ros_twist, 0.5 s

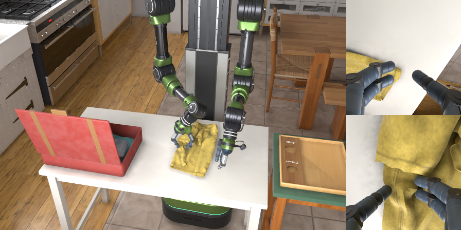R 360 -41 21, 0 0 -100, -21 98 0, 34, tips 0 -26 146, 12 25 147, -12 25 147. L 545 174 102, 0 -24 -97, 98 19 -4, 26, tips 0 22 145, 12 -21 147, -12 -21 147. Base. Camera 1833 291 1232, -80 -21 -56, -24 97 -1

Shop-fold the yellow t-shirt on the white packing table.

right_twist: {linear: {x: -0.003, y: 0.017, z: 0.001}, angular: {x: 0.00, y: 0.00, z: 0.00}}
right_gripper: {position: 0.000}
right_thumb: {thumb_x: 0.000, thumb_y: 0.064, thumb_z: -0.032}
right_index: {index_x: 0.000, index_y: -0.055, index_z: -0.023}
right_middle: {middle_x: 0.000, middle_y: -0.055, middle_z: -0.023}
left_twist: {linear: {x: 0.000, y: 0.000, z: 0.000}, angular: {x: 0.00, y: 0.00, z: 0.00}}
left_gripper: {position: 0.026}
left_thumb: {thumb_x: 0.000, thumb_y: 0.000, thumb_z: 0.000}
left_index: {index_x: 0.000, index_y: 0.000, index_z: 0.000}
left_middle: {middle_x: 0.000, middle_y: 0.000, middle_z: 0.000}
cmd_vel: {linear: {x: 0.000, y: 0.000}, angular: {z: 0.000}}
